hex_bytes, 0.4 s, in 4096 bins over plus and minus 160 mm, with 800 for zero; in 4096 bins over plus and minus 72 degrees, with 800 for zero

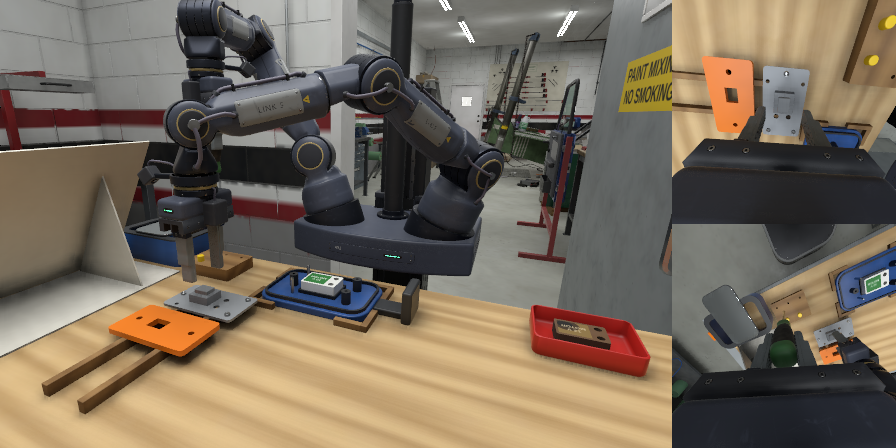R -248 56 773, -1 100 -1, 73 0 -69, 29. L -212 238 569, 0 100 0, 40 0 92, 52. Base. Camera 1198, 0 28 96, 100 -1 0

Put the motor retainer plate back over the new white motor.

800800800800800800FFF8197F39E8800800800870800800800
